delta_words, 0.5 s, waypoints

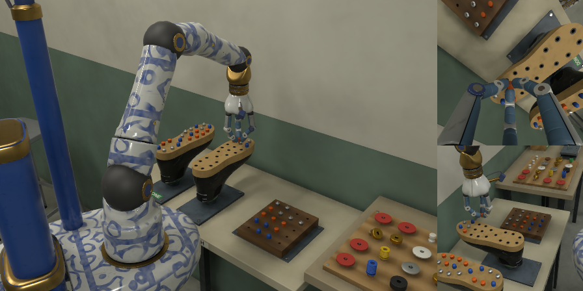R 48 649 1279, 0 100 -1, -89 1 45, 8, tips 0 -11 146, 11 6 146, -11 6 146. Base. Camera 862, -1 47 88, 100 2 0

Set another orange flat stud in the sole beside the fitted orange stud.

R left 35 down 18 away 55 tipaway 0 close 8t500508496i489493494m511494494
